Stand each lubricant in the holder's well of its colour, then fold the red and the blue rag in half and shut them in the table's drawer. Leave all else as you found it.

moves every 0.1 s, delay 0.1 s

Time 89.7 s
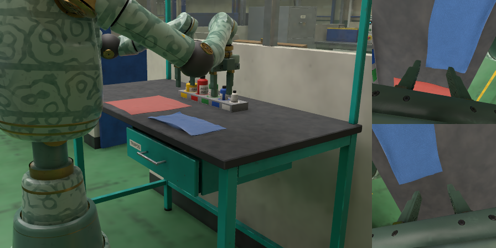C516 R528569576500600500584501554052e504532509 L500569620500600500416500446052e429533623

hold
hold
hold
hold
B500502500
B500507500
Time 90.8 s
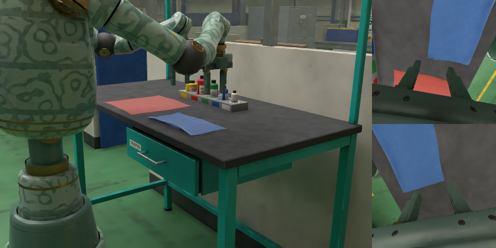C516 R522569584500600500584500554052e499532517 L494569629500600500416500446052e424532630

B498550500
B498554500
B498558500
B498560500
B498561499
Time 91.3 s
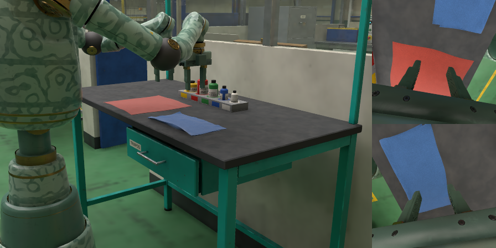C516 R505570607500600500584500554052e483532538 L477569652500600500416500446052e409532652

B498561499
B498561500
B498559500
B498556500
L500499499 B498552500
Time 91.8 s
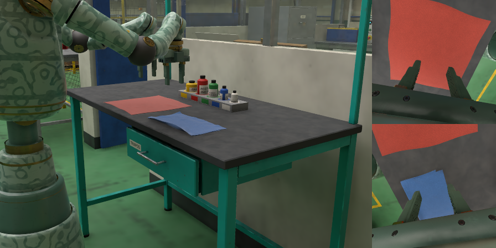C516 R487569633500600500584500554052e464532564 L459569678500600500416500446052e390532677

B498546500
B499540500
B499534500
B499526500
B499519500
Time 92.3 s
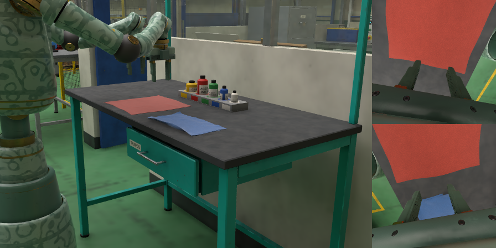C516 R474569650500600500584500554052e451532583 L446569695500600500416500446052e377532696

B500511500
hold
hold
hold
hold
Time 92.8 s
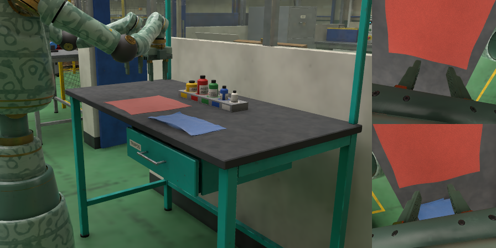C516 R472570653500600500584500554052e448532587 L444569698500600500416500446052e374532701

hold
hold
hold
R499506500 L499506500
R498514500 L499514500
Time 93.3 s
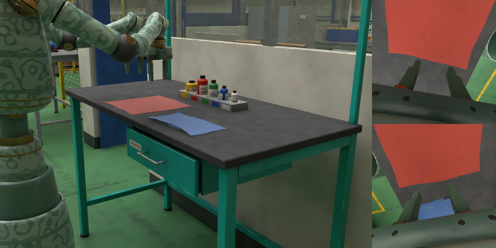C516 R472570653500600500584500554052e448532587 L444569698500600500416500446052e374532701

R498527501 L498527501
R498538502 L498538500
R497545502 L497545500
R497544502 L498544501
R498537501 L498537501
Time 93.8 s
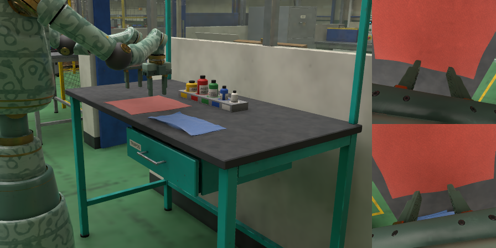C516 R471587654500600500584500554052e443538588 L443587699500600500416500446052e371537698

R498529500 L499529500
R499521500 L499521500
R500514500 L500514500
R500507500 L500506500
R499502500500500500460 L500501500500500500460
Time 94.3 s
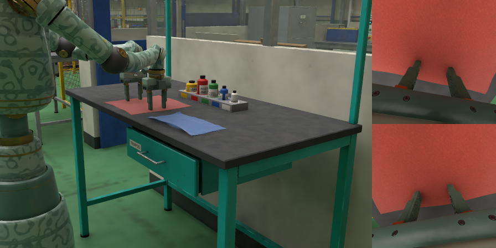C516 R470600654500600500584500554052e439542589 L443600699500600500416500446052e370540696

R500502499500500500490 L500501500500500500490
R500503499500500500490 L500502501500500500490
R500503499500500500490 L499502501500500500490
R500503499500500500490 L499502501500500500490
R501503500500500500490 L500502501500500500495
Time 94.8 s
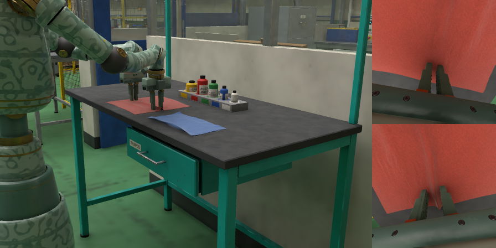C516 R470600654500600500584500554024e439542589 L442600699500600500416500446010e370540696

R501503500500500500490 L499502501500500500494
R501503500500500499490
R501503499500500500492
R500503499500500500494
hold
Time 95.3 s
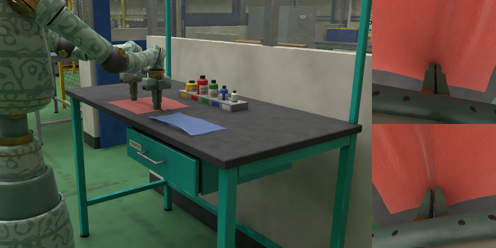C516 R470600654500600500584500554003e439542589 L442600699501600500415500447002e370540696

hold
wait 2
L500500500500500501506
L500498500500500501510
L500496500
L500494500500500500504
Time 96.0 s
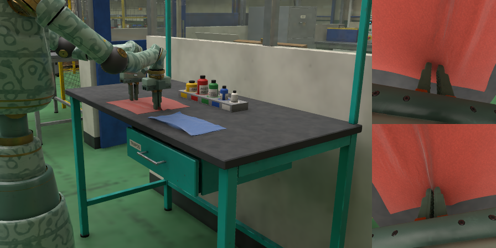C516 R470600654500600500584500554003e439542589 L442599699500600500415500447012e371539696

L500491500
L500485500501500500516
L500474500
L500464500500500500521
L501459500
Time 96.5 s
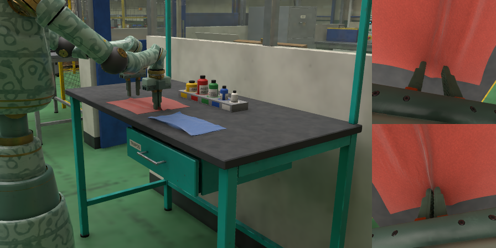C516 R470600654500600500584500554003e439542589 L442592699500600501415500447032e370539697

L500459500500500500507
L500468500
L500480500
L500491500
hold
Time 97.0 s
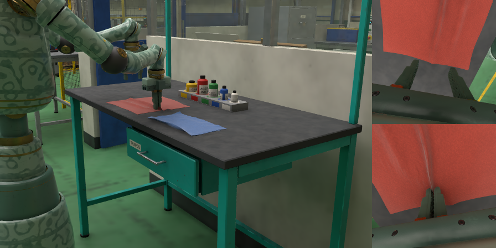C516 R470600654500600500584500554003e439542589 L442575699501600501415501447060e372535700

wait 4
L501500500
hold
hold
hold
L500506500
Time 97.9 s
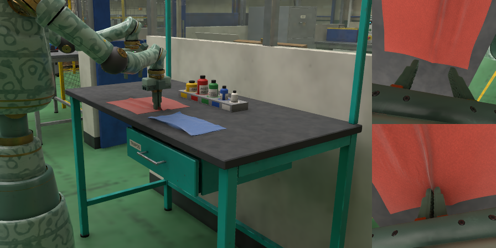C516 R470600654500600500584500554003e439542589 L443574699500600500415500447060e372535700

L500513499
L500524499
L500533499499499500500
L500538499
L501537499500500500500
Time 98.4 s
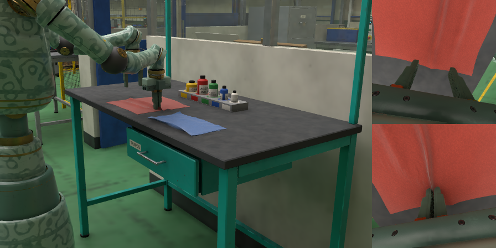C516 R470600654500600500584500554003e439542589 L442586699500600499416499446060e371537698

L501531500
L500525500
L500518500
L500512500
L500506500
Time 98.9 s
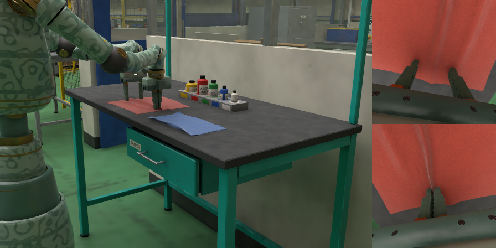C516 R470600654500600500584500554003e439542589 L443599699500600500416499446060e371539696

L500503500500500500490
L500503500500500500490
L499503501500500500490
L499504501500500500490
L499504501500500500490
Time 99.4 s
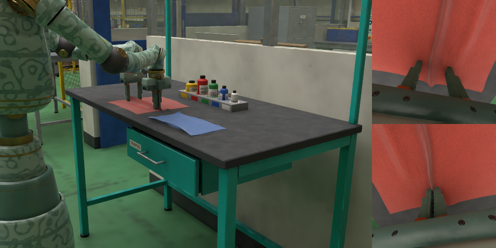C516 R470600654500600500584500554003e439542589 L443600699500600500416500446041e371539695

L500504501500500500490
L500504501500500500490
L499504501500500500490
L499504500500500500490
L499504500500500500490
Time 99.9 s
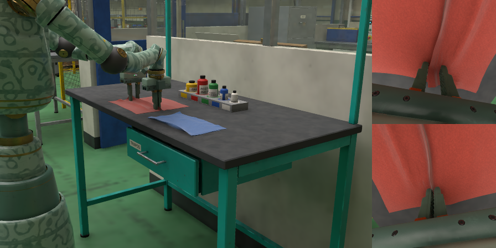C516 R470600654500600500584500554003e439542589 L443600699500600500416500446020e371539695

L499504501500500500490
L499504501500500501493
L500504501500499501494
hold
hold
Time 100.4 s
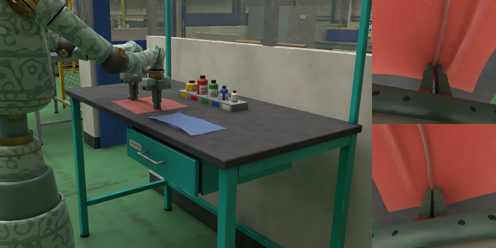C516 R470600654500600500584500554003e439542589 L443600698499600499416499446007e371539695

R500495499 L500496502
R500486500 L500487502
R502470501500501500495 L501473502501500499500
R503457502501500499500 L502458503
R507451505 L506451505501500498500
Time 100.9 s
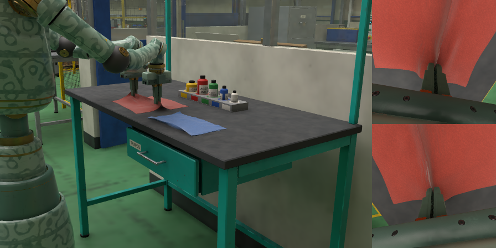C516 R471591655500600500585500553002e440541588 L443592699500600500416500446003e371539697

R512451508501499498500 L511450508502500498500
R518450512502499497500 L517450512503499498500
R522451515503499496500 L520450515503499497500
R523452516503499495500 L521452516503499495500
R521459515504499494500 L519459514504499494500
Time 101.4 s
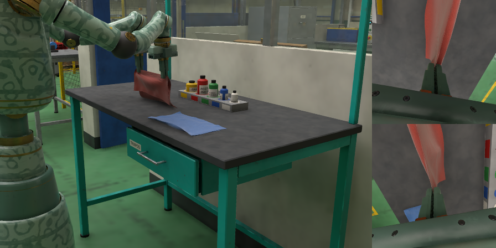C516 R480566660505600504583493555002e447529593 L451566705505600503417506445003e377529699

R509487506505500493500 L507487506505499493500
R495516496505500492500 L494516496506499492500
R485533489505500492500 L484534489505500493500
R481534486505500492500e488537470 L480535486505500493500
R479533485505500493500 L478533485505500493500
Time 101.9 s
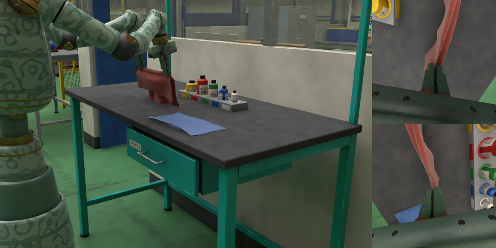C516 R480567660518598512581478554002e447531589 L451567704518598512419522445003e373532702

R478530484504500493500 L477530483505500493500
R477527483504500493500 L477527483505500494500
R477526483505500493500 L477525483504500494500
R477526483505500493500 L476525483504500493500
R477525484505500493500 L476525483505500493500
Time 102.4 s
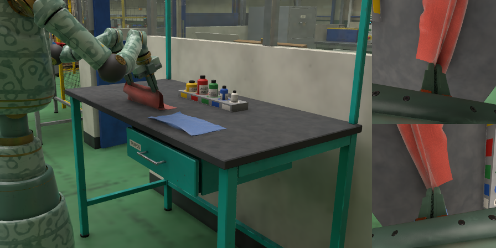C516 R469581653530593520578464552002e440546573 L440581697529594520423535447003e356548702

R476524483504500493500 L476524484505500493500
R476523483504500494500 L476523484505500494500
R477519484504500495500 L476520483503500496500
R477516484502500496500 L477516484502500497500
R480511486501500498500 L481511487
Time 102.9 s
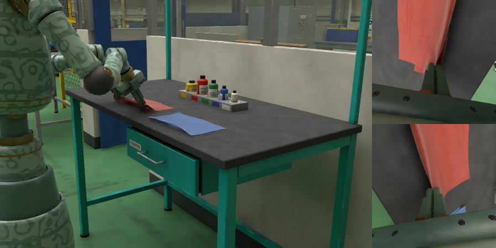C516 R455594644541587527573451548002e431554558 L426594688540588527428548451003e340557701

R485507489500500499516 L485507489501500499515
R492503493500500500500 L491503494
R496501497 L496500497
hold
R499498500
